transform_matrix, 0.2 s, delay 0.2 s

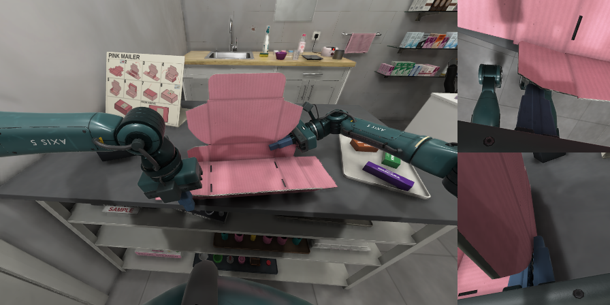R 541 -210 61, 2 93 -37, 100 -3 -1, 3. L 353 54 50, -1 -20 -98, -4 -98 20, 0. Camera 114 -10 393, 77 -10 -63, -12 -99 0
right matrix: 0.024 0.999 0.025 0.541 0.374 -0.032 0.927 -0.210 0.927 -0.013 -0.374 0.061; gripper: 0.003
left matrix: 0.999 -0.035 -0.009 0.353 -0.036 -0.979 -0.201 0.054 -0.002 0.201 -0.980 0.050; gripper: 0.000

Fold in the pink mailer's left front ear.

right matrix: 0.019 0.999 0.027 0.541 0.371 -0.032 0.928 -0.210 0.928 -0.008 -0.371 0.061; gripper: 0.000
left matrix: 0.999 -0.043 -0.011 0.354 -0.044 -0.979 -0.201 0.054 -0.002 0.202 -0.979 0.043
